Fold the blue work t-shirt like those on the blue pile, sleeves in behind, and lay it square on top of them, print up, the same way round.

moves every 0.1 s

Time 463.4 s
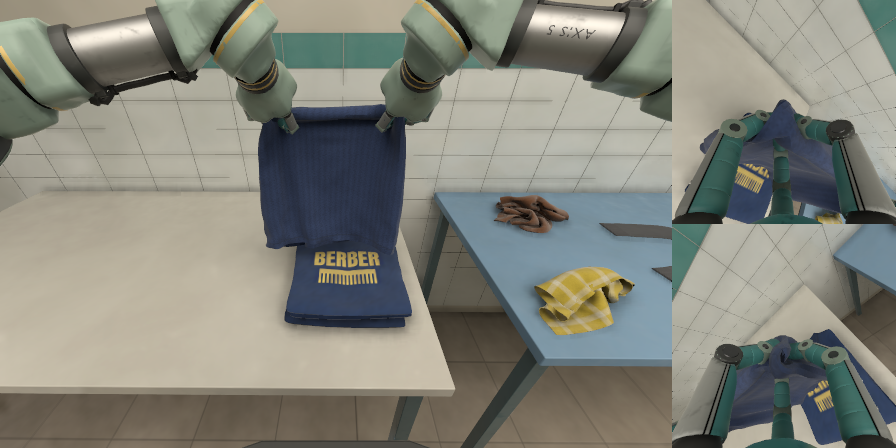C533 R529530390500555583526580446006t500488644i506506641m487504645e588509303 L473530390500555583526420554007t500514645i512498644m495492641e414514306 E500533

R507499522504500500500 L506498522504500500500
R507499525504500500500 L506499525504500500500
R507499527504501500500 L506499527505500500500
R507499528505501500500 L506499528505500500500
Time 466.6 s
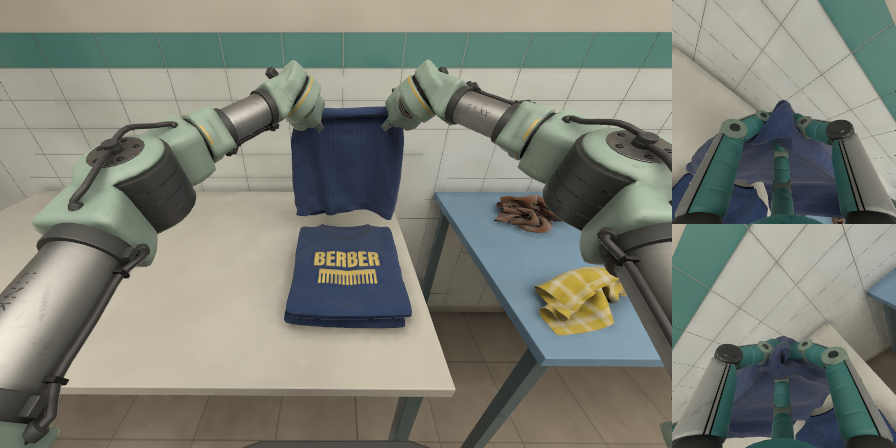C534 R538538434501534594525591467006t500488644i506506641m487504645e574531318 L482538434501534594527409533007t500514646i511498644m495493641e444534321 E500533

hold
hold
hold
hold
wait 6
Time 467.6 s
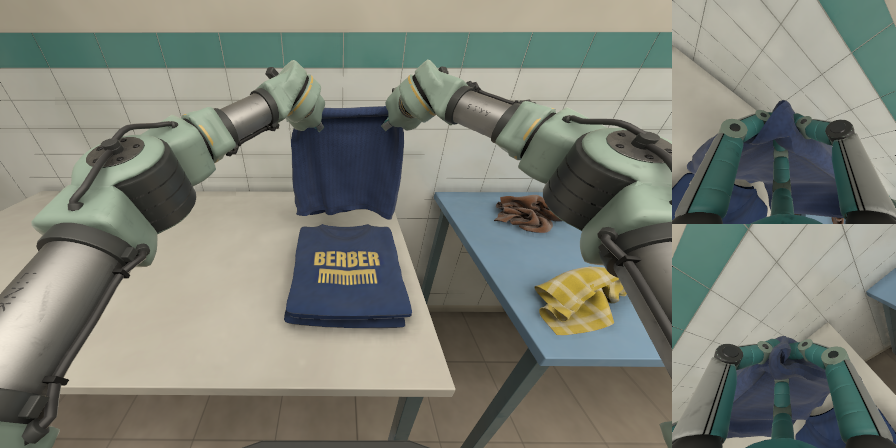C533 R538538434501534594525591467006t500488644i506506641m487504645e574531318 L482538434501534594527409533007t500514646i511498644m495493641e444534321 E500533

R500504498 L499504497
R500510497 L499510497
R500514497 L499514497e499506502
R500513497499500500500 L499514497500500500500e499504501
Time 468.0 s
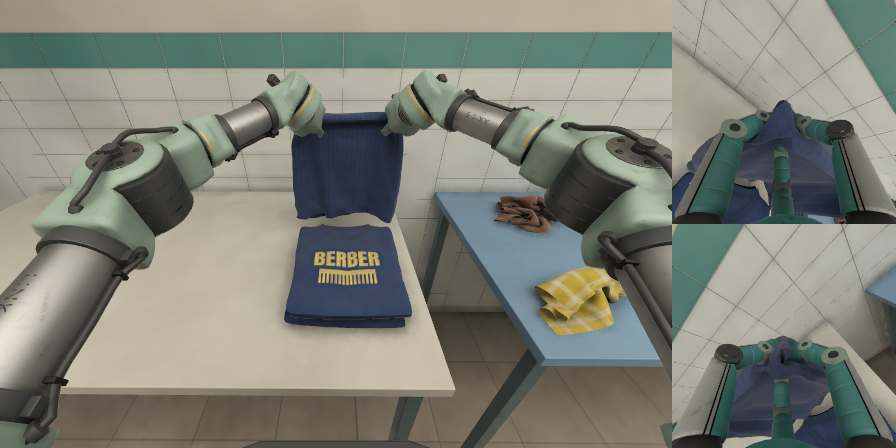C534 R538542433501535594525591466006t500488644i506506641m487504645e575533319 L482542434501534594527409533007t500514646i511498644m495493641e442535321 E500533

R500511496 L498512496499500500500
R500510494498500500500 L498511494498500500500
R500509492 L499509492498500500500
R500508491498500500500 L499508490498500500500
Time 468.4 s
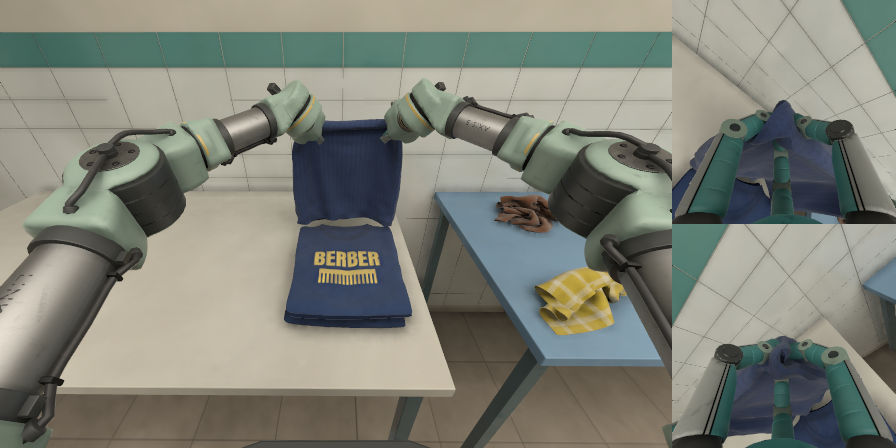C534 R538545432500536593525590465006t500488644i506506641m487504645e577534318 L482545433501536593527410535007t500514646i512498644m495493641e440535321 E500533

R500507489498500500500 L499507488498500500500
R499506488497500500500 L498505487497500500500
R500504486497500500500 L499504486497500500500
R500503485497500500500 L499503485497500500500
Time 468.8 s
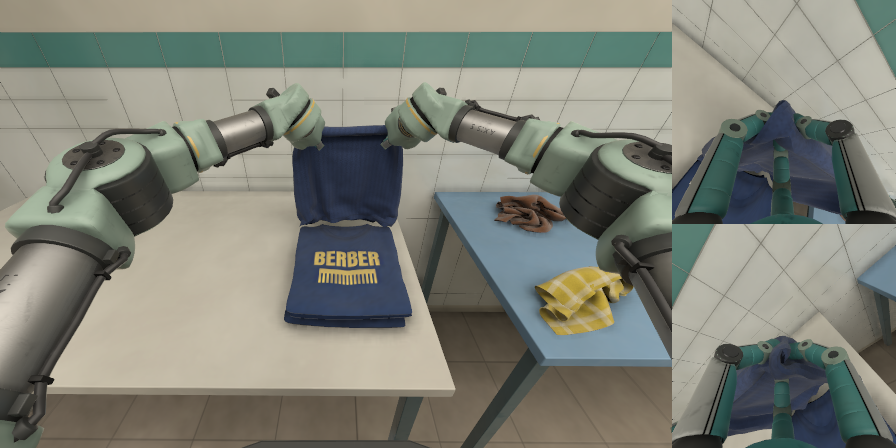C533 R538549428500540592525589462006t500488644i506506641m487504645e580534318 L482549429501540592527411538007t500514646i511498644m495493641e437535321 E500533

R500503484497500500500 L499503484497500500500
R499503484497500500500 L499503484497500500500
R500504484497501500500 L499504484
R500505484497500500500 L498506484497500500500
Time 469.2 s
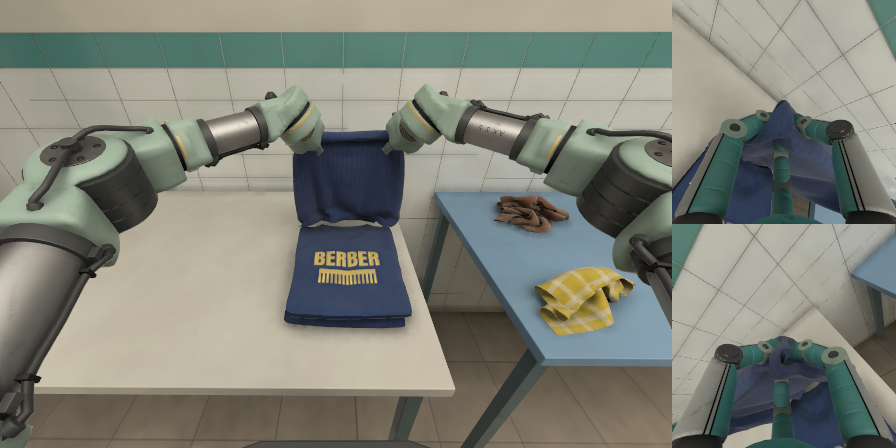C533 R538551423501543590525587458006t500488644i506506641m487504645e583533316 L482550424501542591527413541007t500514646i511498644m495493641e433533320 E500533

R500507483497500500500 L499507483497500500500
R500508483497500500500 L499509482496500500500
R500510482497500500500 L499510482497500500500
R499512482496500500500 L499512482496500500500
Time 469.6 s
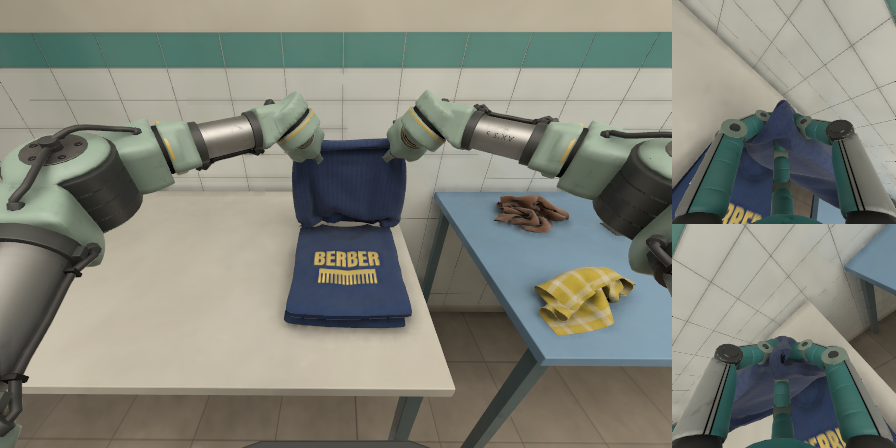C533 R538554417500546589525586455006t500488644i506506641m487504645e587532315 L482554418501546589527414544007t500514646i511498644m495493641e429533319 E500533

R500514481496500500500e507499497 L499513482496500500500
R499514481496500500500 L499514481496500500500
R500515481497500500500 L499515480497500500500
R500515482497500500500 L498515481497500500500
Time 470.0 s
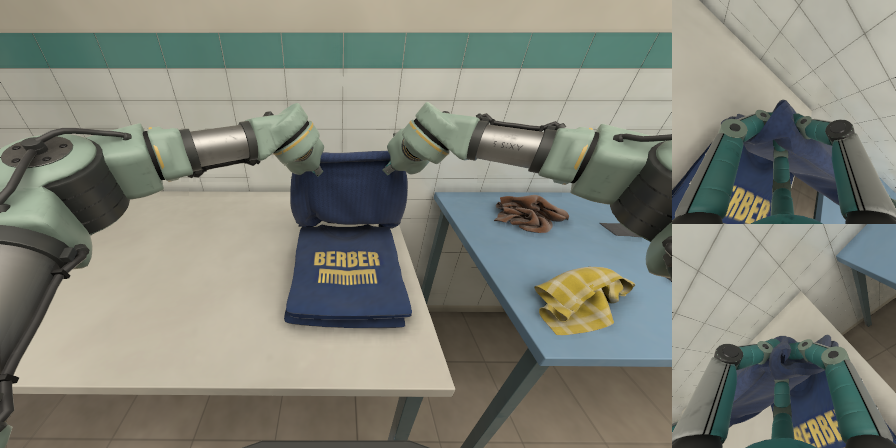C533 R538560411500550587525584452006t500488644i506506641m487504645e590532313 L482560412501550587527416548007t500514646i511498644m495493641e425533318 E500533

R500511487 L499510487
L499505493
hold
L499499498
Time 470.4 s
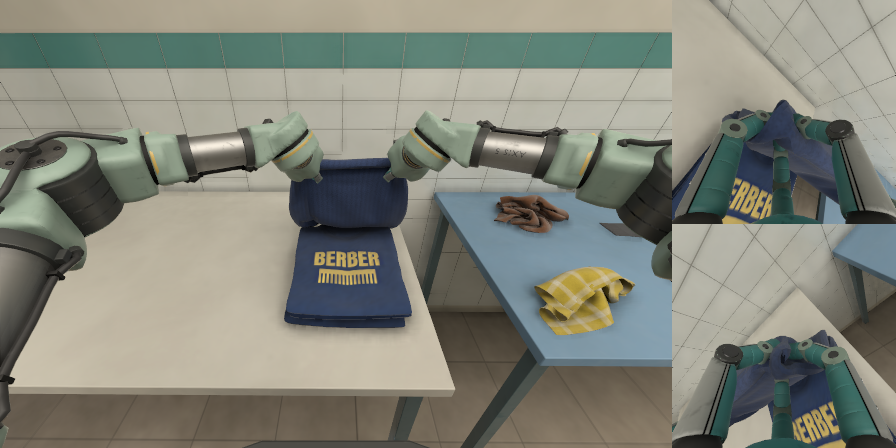C533 R538563409500551586525583450006t500488644i506506641m487504645e592533313 L482563410501551586527417549007t500514646i511498644m495493641e423533318 E500533

hold
hold
hold
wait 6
R500499492499500500500 L499499493499499500500
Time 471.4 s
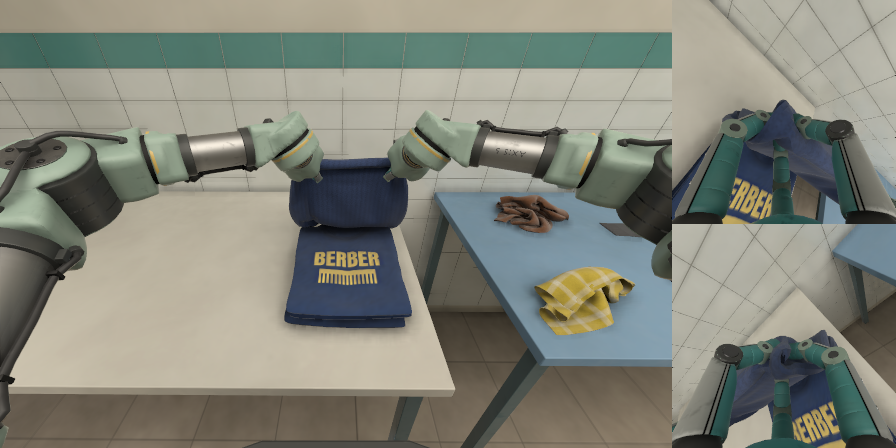C533 R538563409500551586525583450006t500488644i506506641m487504645e592533313 L482563409501551586527417549007t500514646i511498644m495493641e423533318 E500533

R500501487498500500500 L499501487498499500500
R500502482497500500500 L499502482497500500500
R500503481497500500500 L499503481497500500500
R499504481497500500500 L498504482497500500500
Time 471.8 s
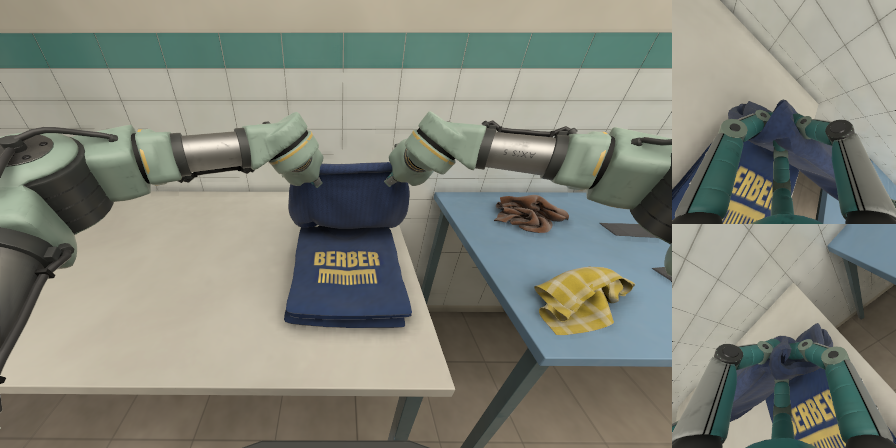C533 R538564403500554584525581448006t500488644i506506641m487504645e594531311 L482564404501554584526419552007t500514645i511498644m495492642e421532317 E500533

R499505482496500500500 L499505482497500500500
R500507482496500500500 L499507482496500500500
R500508482496500500500 L499508481496500500500
R500510482497500500500 L499510482496500500500
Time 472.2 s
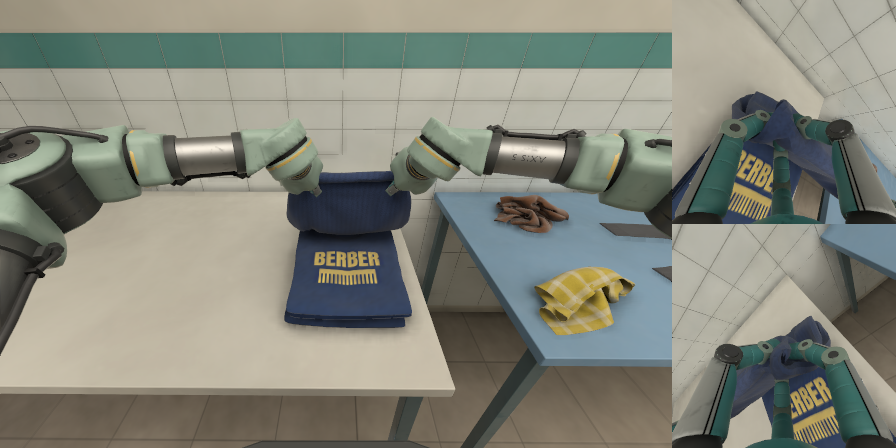C533 R538567397500558582525579444006t500488644i506506641m487504645e596531310 L482567398501558582526421555007t500514645i511498644m495492642e419531316 E500533

R499511482497501500500 L499511482496500500500
R500513483496501499500 L499513483496500500500
R500514483496500499500 L499514483496500500500
R500514483496500500500 L499515483497500500500
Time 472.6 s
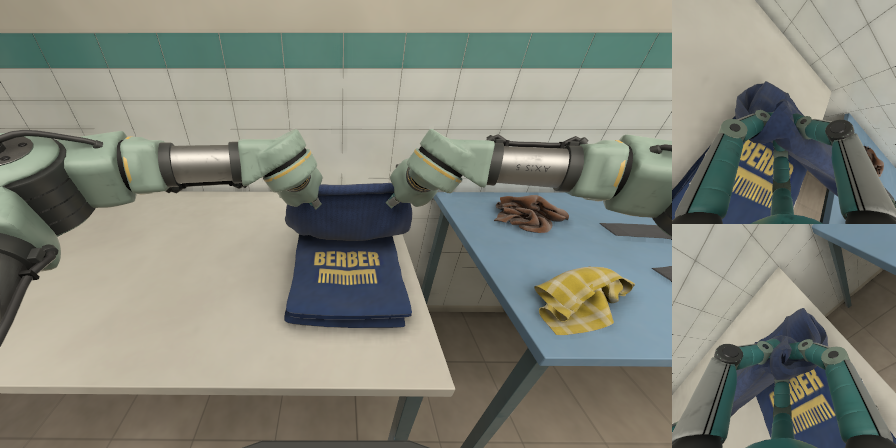C533 R538572391501561579526576441006t500488644i506506641m487504645e598531309 L482572392501561579527424559007t500514645i511498644m495492642e417532316 E500533

R500515483497500500500 L499515483497500500500
R499516484497500500500 L499516483497500500500
R500515485497500500500 L499515485497500500500
R500510489 L499510489
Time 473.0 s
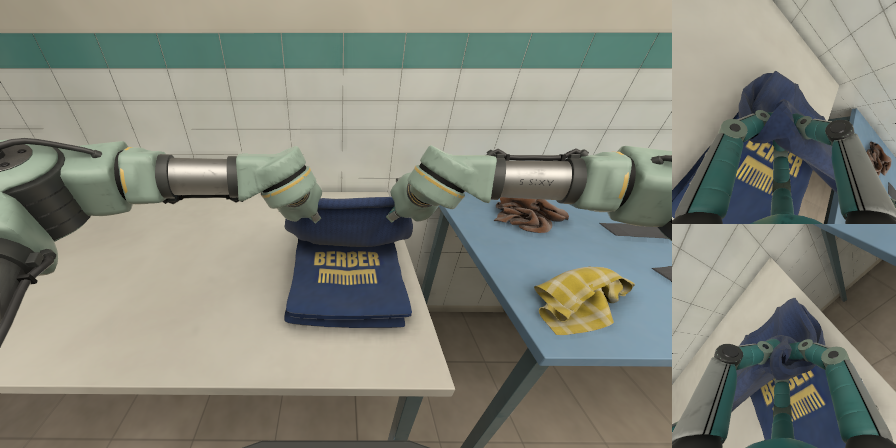C533 R538578387501564577525575438006t500488644i506506641m487504645e600533309 L481578387501564577527425561007t500514645i511498644m495492642e416534316 E500533

L499504494
hold
Lm517515486
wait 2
R499501492499500500500 L499501492499500500500
R499504486498500500500 L499504486498500500500
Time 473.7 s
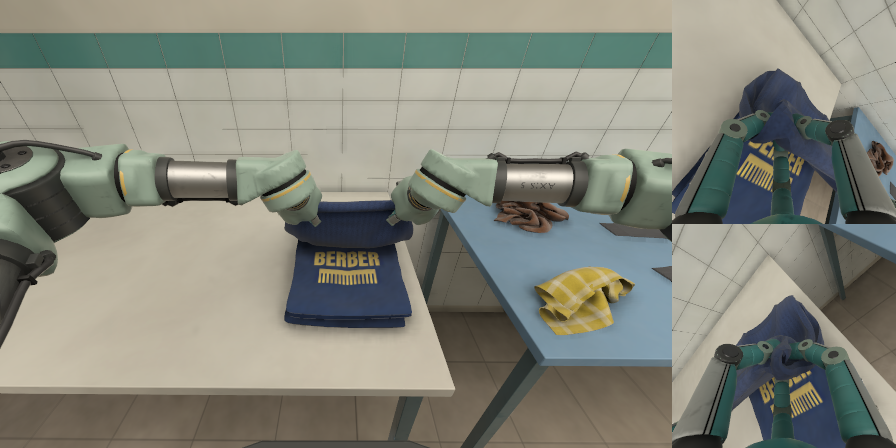C533 R538579385500565576525574437006t500488644i506506641m487504645e600534309 L481579386501564577527426562007t500514645i511498644m495492642e415534316 E500533

R499507481498500500500 L498506481497500500500
R500508480498500500500 L498507480
R499510479497500500500 L497510479497499500500
R499512479496500500500 L498512479497500500500
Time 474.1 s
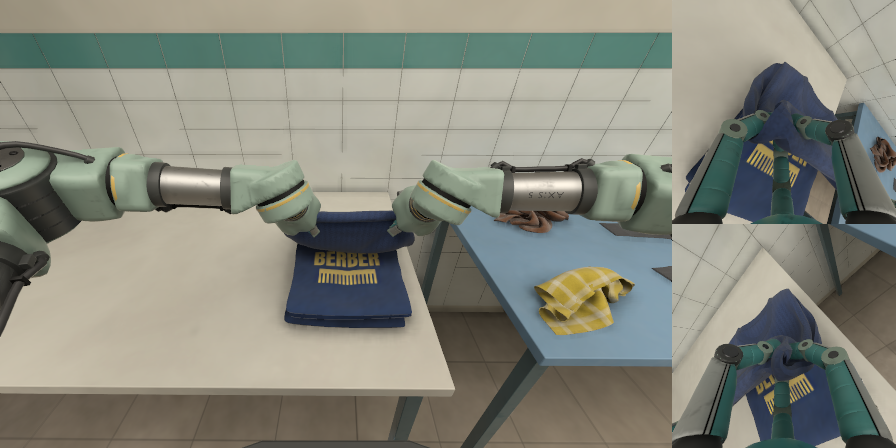C533 R538583379500567575525572435006t500488644i506506641m487504645e602534308 L481582379501567575527428564007t500514645i511498644m495492642e413534315 E500533

R499514480496500500500 L498514480496500500500
R500515480496500500500e500502500 L498515480496500500500
R500516480496500499500 L498517480496500500500
R500516480496500500500 L499517480496500500500
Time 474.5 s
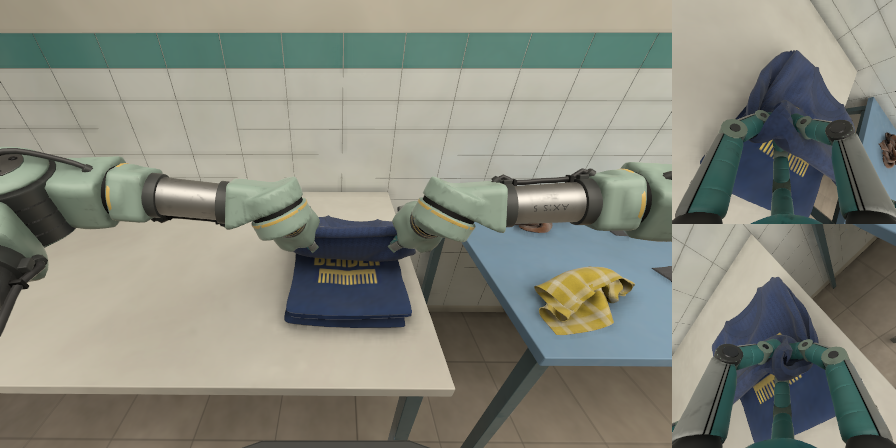C533 R537588372500570571525569432006t500488644i506506641m487504645e603534307 L481588372501570572527431567007t500514645i511498644m495492642e412535315 E500533

R500518481496500500500 L498518481496500500500
R500519482 L499518482496500501500
R501519484497500500500 L499518483
R501517485497501500500 L499517485497499500500e501506502
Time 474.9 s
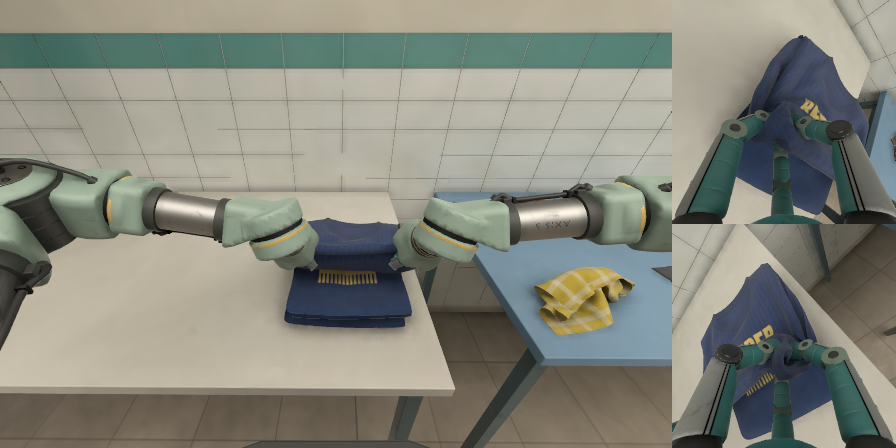C533 R537594366500573569525567430006t500488644i506506642m487504645e604537308 L480594367501573569527434570007t500514645i511498644m495492642e412538316 E500533

R500517486496500500500 L499517486497500500500
R500516487497500500500 L498516487496500500500
R500515488497500500500 L499515488497500500500
R500513490 L499513490497500500500
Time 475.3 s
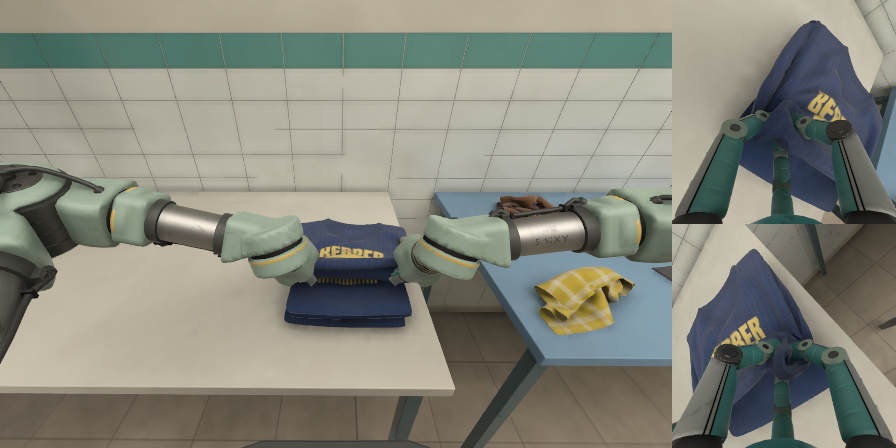C533 R537601361500575566525564427006t500488644i506506642m487504645e604540308 L480601362501575566527437573007t500514645i511498644m495492642e412540316 E500533

R500508493498500499500 L499508493
hold
L499500498
R500499499
hold
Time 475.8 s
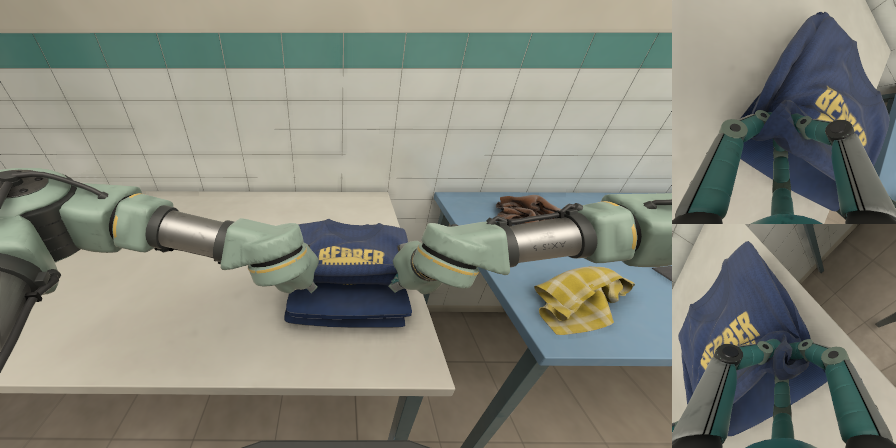C533 R537604360500576565526562426006t500488644i506506642m487504645e604541308 L480604360501576565527438573007t500514645i511498644m495492642e412542316 E500533

hold
R500502499 L499501499
R500504498 L499504498
R500506498 L499506498
R500506498t500516491i484488488m524489484 L499506498t500481490i477509485m515513489
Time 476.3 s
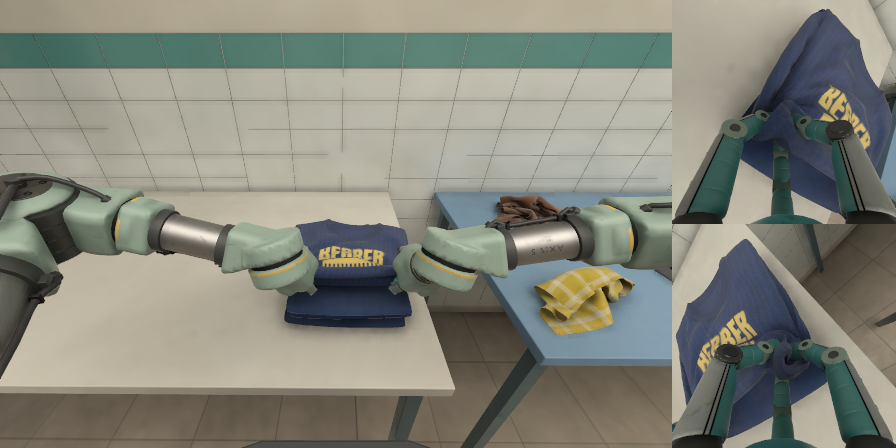C533 R537606359500576564526562426006t500488644i506506642m487504645e604542309 L480606360501576565527438573007t500514645i511498644m495492642e412542317 E500533

R500505498t500514493i487490491m522491487 L499504498t500485492i481507489m511511492
Rt500513493i488490492m520492488 Lt500486493i483506490m509510493
R500500498499501500500t500508496i493493496m515495492 L500500498499499500500t500491496i488503494m504507497
R500499498498501500500t500499500i504499501m504501498 L500499499498499500500t500499499i498497499m495502501
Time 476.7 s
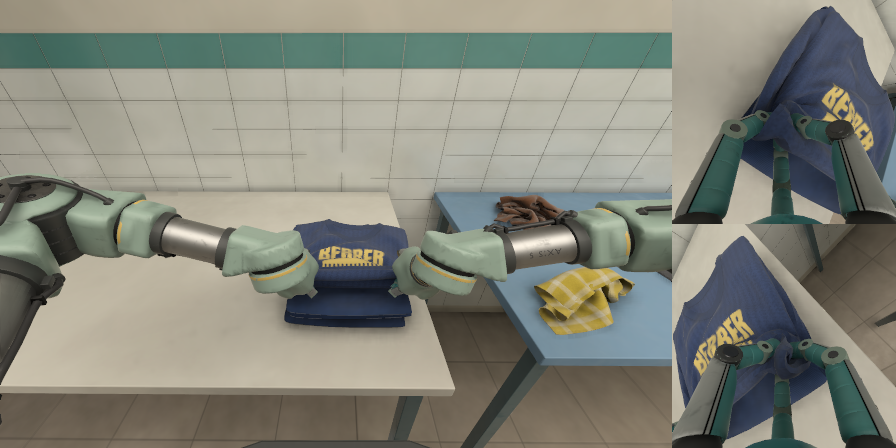C533 R538607359501577564525562426008t500487645i507506643m487504645e604543309 L480607359500577564527438574009t500515646i511497645m494492643e412543317 E500533

R500498499497500500500t500486502i516507504m491509501 L500499499497500500500t500512501i511490502m484495504
R500498499497500500500t500492502i511505504m495506502 L499498498497500500500t500505501i507493502m489498504
R499497499497500500500t500485501i516508502m487509501 L499497498497500500500t500512500i513491502m484494502
R499497498497500500500t500495501i506503501m494504501 L500496498497500500500t500504500i505497501m493498501
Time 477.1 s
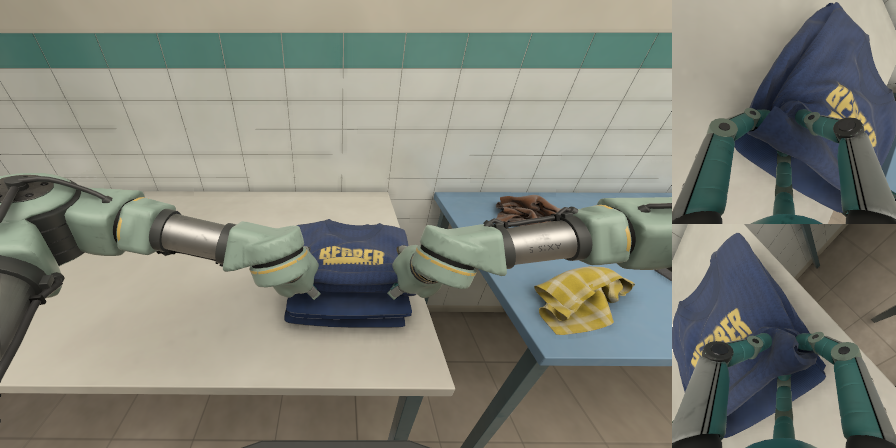C533 R538607359501579561525559423036t500473647i522512646m478513647e604543309 L480607359500579561527441576035t500526647i521488647m477487647e412543317 E500533

R499497497497500500500t500490500i510506500m490506500 L500496498497500500500t500511500i510494500m490495500
R500497497496500500500t500492500i508505500m492504500 L500497497496500500500t500509500i509495500m493495500
R500497496495500500500 L500497497495500500500
R499496497495500500500 L500497497495500500500
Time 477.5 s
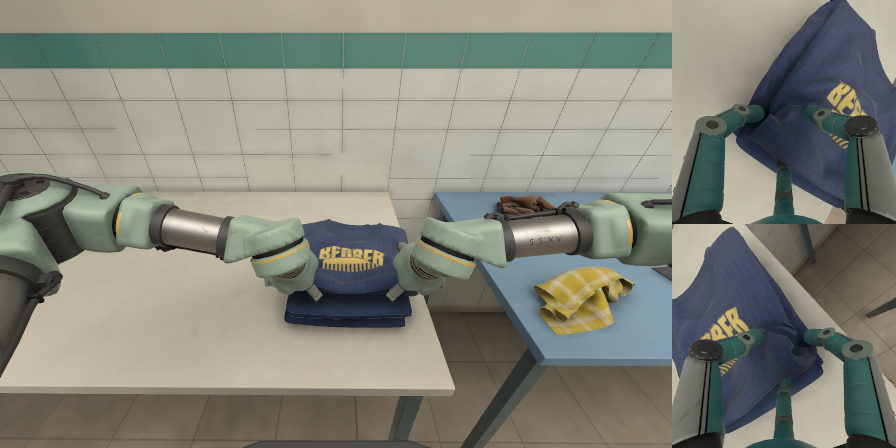C533 R538606358501582557525555420055t500464647i531518647m469517647e604542309 L480606358500582557527445579054t500535647i530482647m470482647e412543317 E500533

R499497497496500500500 L500497497496500500500
hold
hold
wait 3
R500499500 L499499500
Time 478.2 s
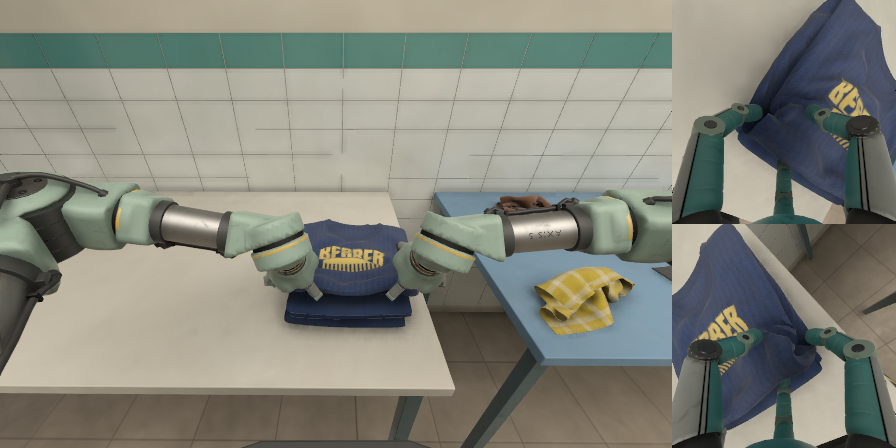C533 R538606357501584554525553419056t500464647i531518647m469518647e604541309 L480606358500584554527447581056t500536647i531482647m469482647e412542317 E500533

hold
hold
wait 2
R499499496496500500500 L500500496496500500500
R499499493492500500500 L500500493492500500500
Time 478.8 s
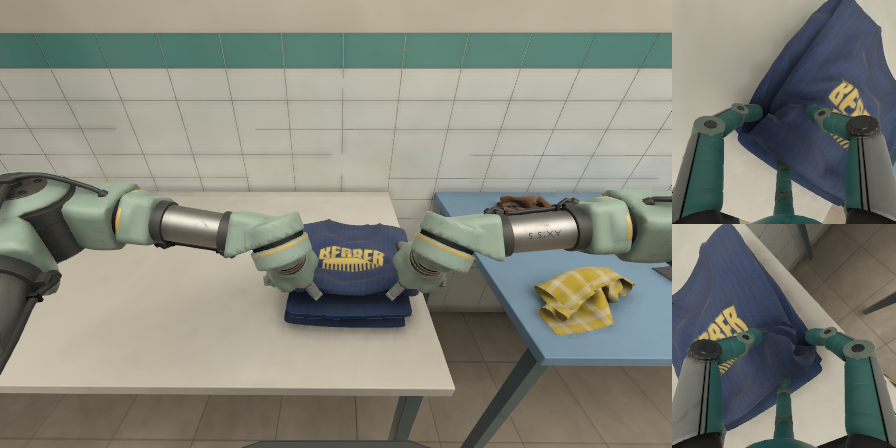C533 R538606357501584554525552418056t500464647i531518647m469518647e604541309 L480606358500584554527448581056t500536647i531482647m469482647e412542317 E500533

R499499490489500501500 L500499490489500500500
R499499489487500501500 L499499489487500500500
R500499489485500500500 L499499489485500500500
R500499489484500500500 L499500488484500500500
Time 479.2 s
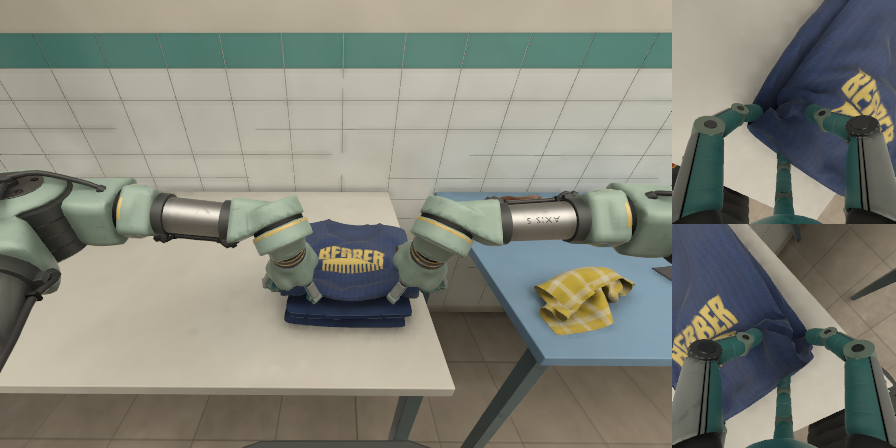C533 R537606354500592540525539411056t500464647i531518647m469518647e603540309 L480606354500592540527461588056t500536647i531482647m469482647e412542316 E500533

R499500488484499500500 L500500487484500500500
R499500487485500500500 L500499487485500500500
R499500486487500500500e496496502 L500499486487500500500
R500499485488500500500 L500500485488500500500
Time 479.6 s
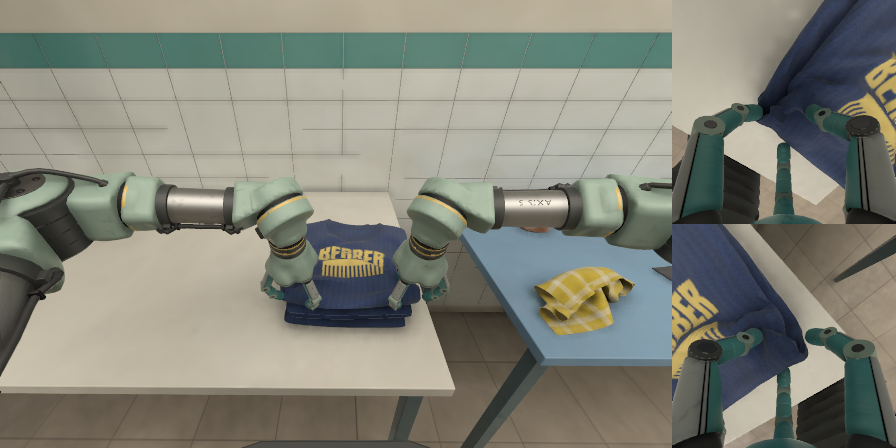C533 R537607349500598522525521406056t500464647i531518647m469518647e602539309 L480607349500597522527479594056t500536647i531482647m469482647e413542317 E500533

R500499484490500500500 L500500484490500500500
R499499483491500500500 L500499483491500500500
R499499482492500500500 L499499483492500500500
R499499482493500500500 L499499482493500500500
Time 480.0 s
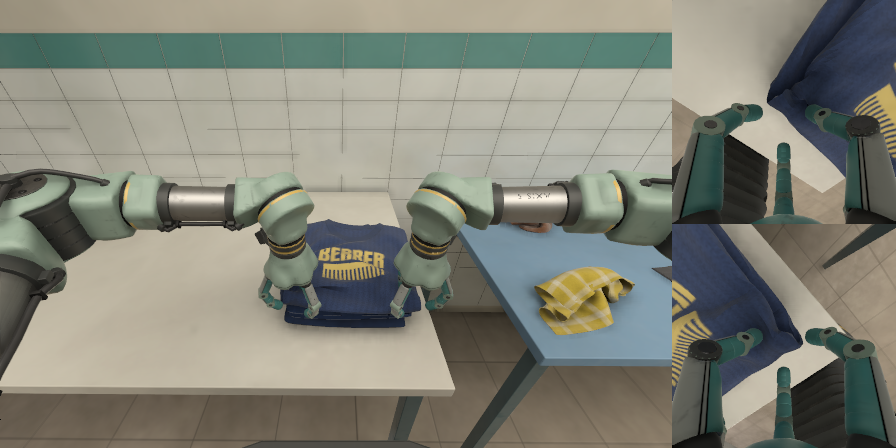C533 R537607343500599511525510404056t500464647i531518647m469518647e601539309 L480607344500599511527490596056t500536647i531482647m469482647e413542317 E500533

R500499481495500500500 L499499481495500500500
R500499481497500500500 L499498481497500500500
R500497481 L499497481
R499495481499500500500 L499495481499500500500
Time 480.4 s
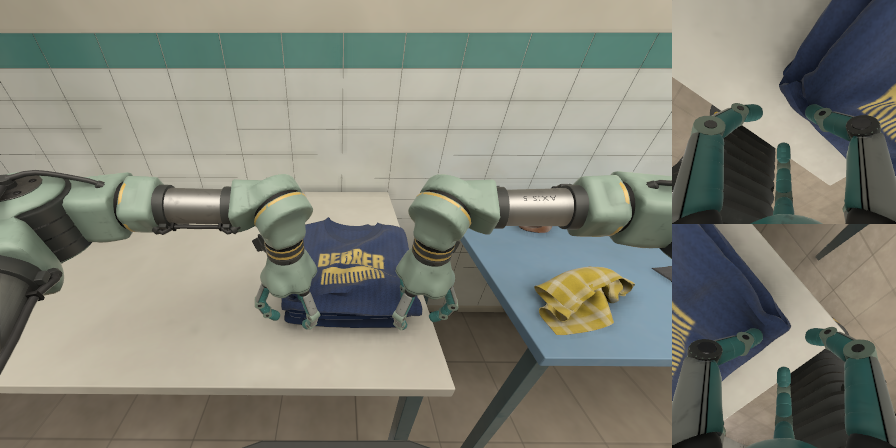C533 R537607336500600506525506403056t500464647i531518647m469518647e603539309 L480607337500600506527494596056t500536647i531482647m469482647e412543316 E500533

R499491482 L500492482
R500488484 L500488484
R500483487 L500483487
R500480489 L499479489
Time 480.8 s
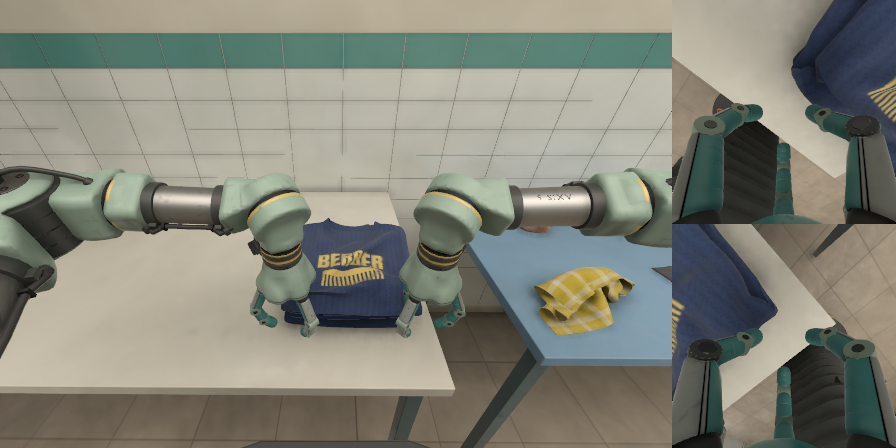C533 R537604331500600505525505403056t500464647i531518647m469518647e604537307 L480604332500600506527495596056t500536647i531482647m469482647e411540316 E500533

R499477492 L500477491
R499477494 L500477494
R499483496 L500484496
hold
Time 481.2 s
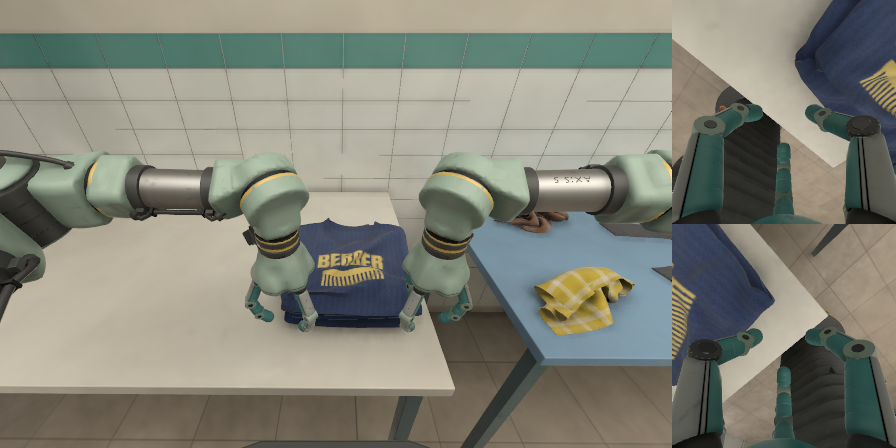C533 R537596329500600505525505403056t500464647i531518647m469518647e604532306 L480596330500600505527495596056t500536647i531482647m469482647e410536315 E500533

hold
hold
R503499500500503500500t500496500i503502500m497502500 L496498499500497500500t500504500i503498500m496498500
R507498500500507500500t500488500i511506500m489507500 L492498500500494500500t500512500i511494500m489494500
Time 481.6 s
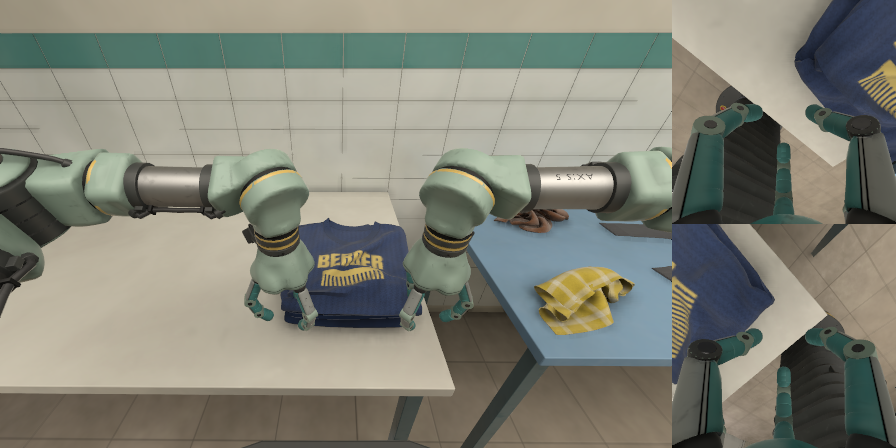C533 R537596329500600505524505403058t500463647i532518647m468518647e604532305 L480596329500600505526495596058t500537647i532482647m468481647e410536314 E500533

R510498501500510500500t500480500i517510500m483510500 L488497502500490500500t500520500i517490500m483490500
R512497503500512501500t500476500i522513500m478513500 L487498503500488500500t500524500i522487500m479488500
R513497505500514501500t500476500i523514500m477513500 L485497505500486500500t500524500i523487500m477487500
R515497507500515500500t500474499i523514499m477514499 L484497507500485500500t500526499i523486499m476487499
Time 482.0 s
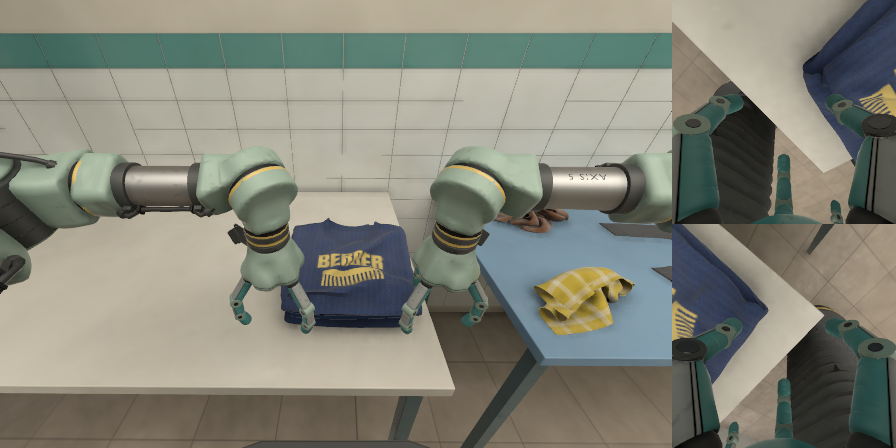C533 R541596330500600505513505401104t500440647i551530647m448530647e608533304 L476596330500600505515495599103t500560647i551470648m449470648e407536313 E500533

R516497508500517500500t500484500i516509499 L483497509500483499500t500515500i516491499
R516497510500518500500t500492500 L482497511500482499500
R517497512500519501500t500497500i502501500m498501500 L482498513499481499500t500504500
R517497514499520500500 L481498515499480500500
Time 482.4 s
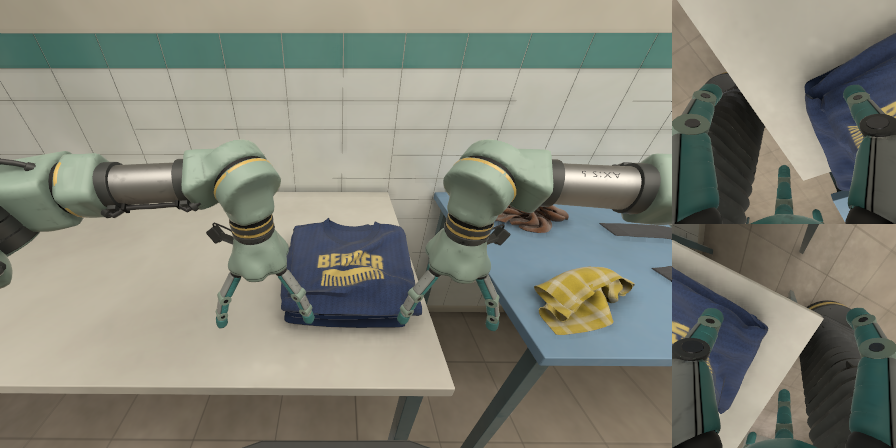C533 R547595334501600505489505401142t500419647i571541646m429541646e611534301 L469595335500600505491495599142t500581647i571459647m429459646e402537311 E500533

R518498516499521500500 L481498517499479500500t500501500
R517498518499522500500 L481497519500478500500
R517498520500522501500t500501500 L482497520500477500500t500499500
R517498522500523501500 L483498522500477500500
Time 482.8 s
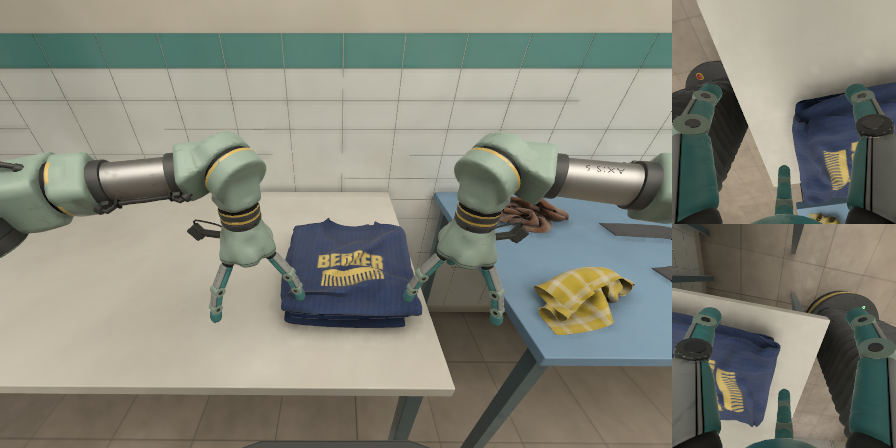C533 R554595341501600503463503407142t500418647i571541647m429541647e612535300 L462594342499600503465497593142t500582647i571459647m429459646e400538309 E500533

R517498524500523500500 L483499524500477500500
R516499525500524500500 L483499526500477499500
R514499526500524500500 L484499527500476499500
R513500527500524501500 L485500527500476499500
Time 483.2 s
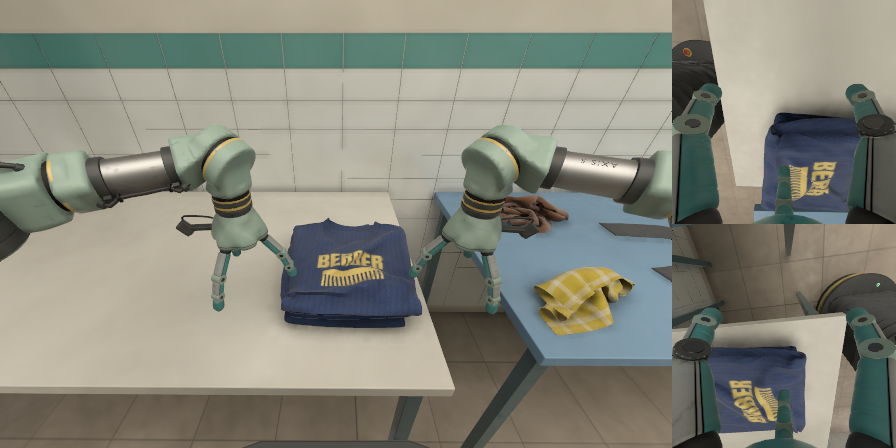C533 R559595349501600502440503420142t500418647i571541647m429541647e612536301 L457594350499600502442497582142t500582647i571459647m429459646e399539309 E500533

R513500528500523500500 L487501528500476500500
R512500529500523500500 L488501529500477500500
R511500530500523500500 L489501530500477500500
R510501530500522501500 L490501530500478500500
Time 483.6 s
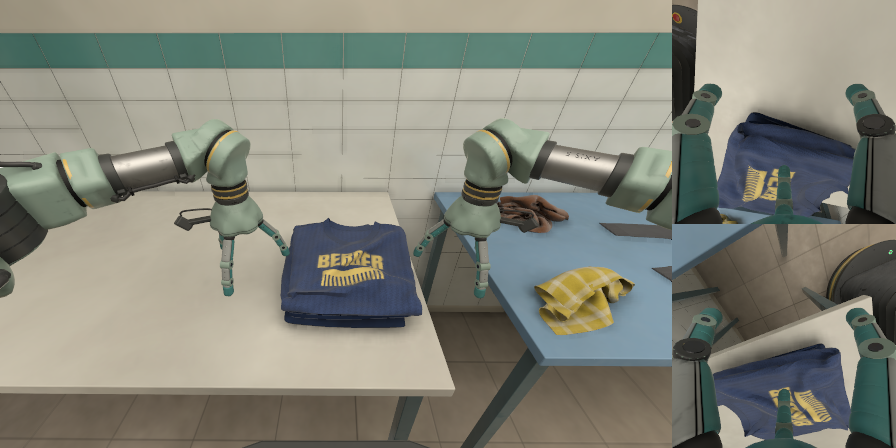C533 R563595359501600501420502440142t500418647i571541647m429541647e608537305 L452595360499600501421498561142t500582647i571459647m429459646e402540311 E500533

R508502529500521501500 L491501529500478500500
R507502528500521500500 L493501529500479500500
R506501528500520500500 L494502528501480500500
R505501528500519500500 L495502528501481500500
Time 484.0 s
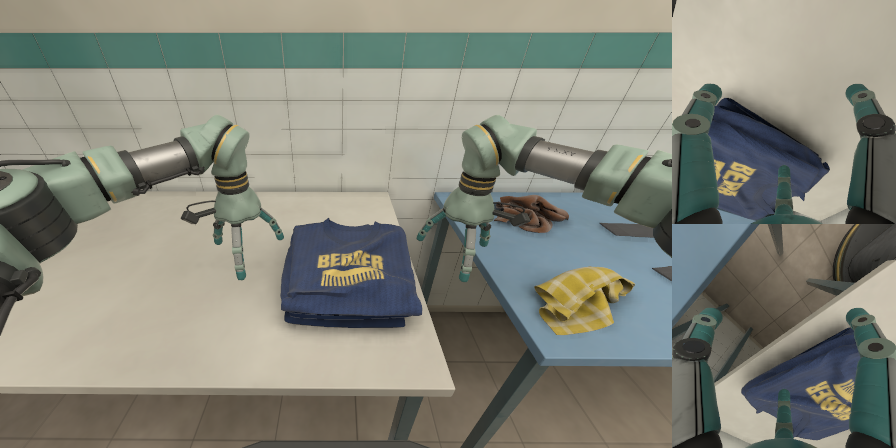C533 R567596371501600500406501467142t500418647i571541647m429541647e602539309 L449596372499600500406499535142t500582647i571459647m429459646e408541315 E500533

R505502526501518500500 L496502526501483500500
R503502524501517500500 L497501525500484499500
R503501522501515500500 L498501522500485499500
R501501521500513500500 L498501521500486500500
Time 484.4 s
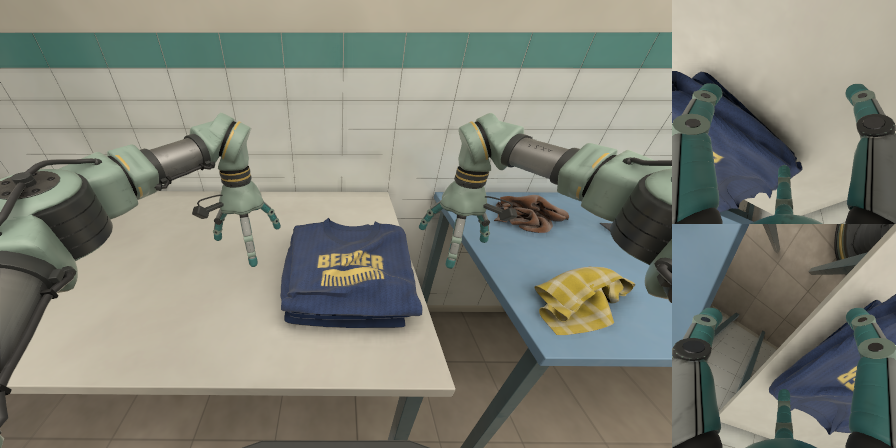C533 R568597381500600500401500488142t500418647i571541647m429541647e594540314 L448597382500600500401500515142t500582647i571459647m429459646e417543318 E500533

R501501518500512500500 L498501518501488500500
R500500515500510500500 L499501515501490500500
R500499508 L500500508
R500499503501503500500
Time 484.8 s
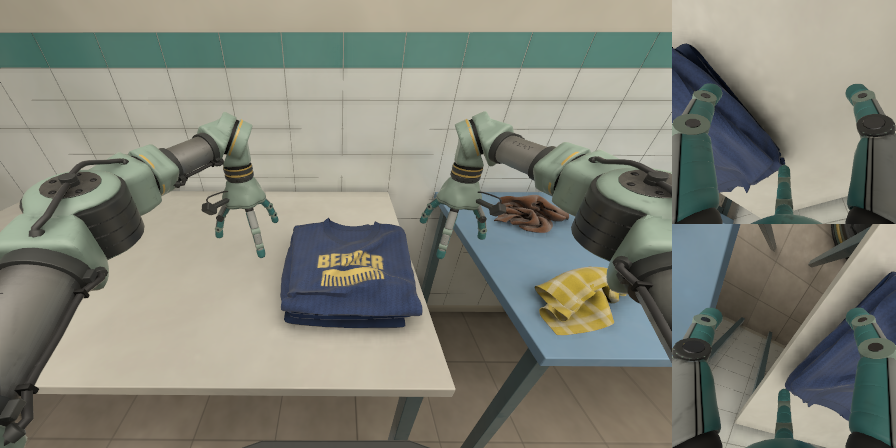C534 R569598387500600499400500500142t500418647i571541647m429541647e586542318 L448598388500600500400500501142t500582647i571459647m429459646e425544321 E500533

hold
hold
L499498498
hold
